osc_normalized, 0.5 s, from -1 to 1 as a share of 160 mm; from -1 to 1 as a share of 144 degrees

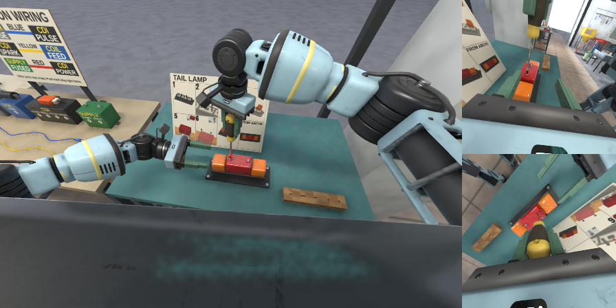R 451 27 251, 0 2 -100, 56 83 1, 32. L 420 113 147, 0 -99 -16, -100 0 -1, 70. Base. Head 4 52. Camera 82 5 597, 62 4 -79, 6 -100 0

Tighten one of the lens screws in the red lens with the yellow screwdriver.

[-0.010, -0.009, -0.001, 0.002, 0.006, -0.420, 0.58, 0.000, 0.000, 0.000, 0.000, 0.000, 0.000, -0.27, 0.000, 0.000, 0.000, 0.000, 0.000]
